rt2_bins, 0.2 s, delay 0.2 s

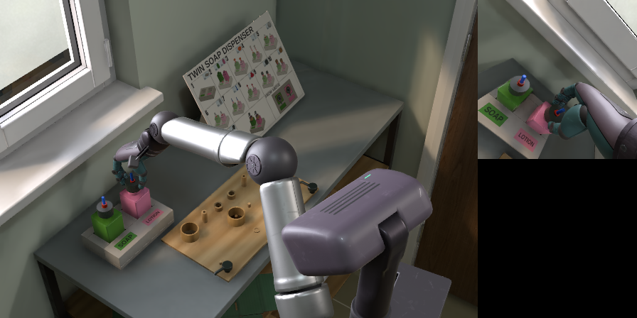R 662 -287 143, -1 1 -100, 100 -2 -1, 32, tips 14 22 124, 24 69 125, 6 69 125, -10 42 56, -22 42 51. Base. Camera -155 716 1354, 34 -66 -67, -89 -45 -1

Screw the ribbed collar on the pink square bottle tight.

0 128 128 128 129 128 92 209 130 129 128 128 128 128 128 128 128 128 129 127 128 128 128 128 128 128
